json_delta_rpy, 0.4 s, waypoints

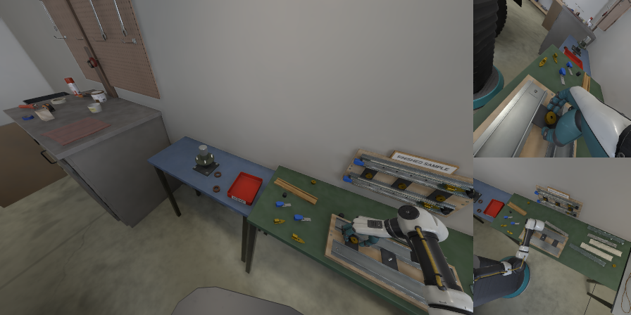R 436 -389 40, -1 0 -100, 34 94 0, 35, tips 15 21 124, 24 72 125, 6 71 125, -10 40 66, -21 39 59. Base. Camera 75 12 698, 75 16 -64, 20 -98 0

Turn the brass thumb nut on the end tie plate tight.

{"arm": {"position": {"x": 0.5, "y": 1.0, "z": 0.4}, "rotation": {"roll": -0.2, "pitch": -0.5, "yaw": -0.8}, "grip": 0.22, "thumb": {"thumb_x": 0.0, "thumb_y": 7.4, "thumb_z": 0.0}, "index": {"index_x": 0.0, "index_y": -8.4, "index_z": 0.0}, "middle": {"middle_x": 0.0, "middle_y": -8.4, "middle_z": 0.0}, "ring": {"ring_x": -0.1, "ring_y": 1.0, "ring_z": -0.4}, "little": {"little_x": -0.3, "little_y": 0.0, "little_z": -0.6}}}
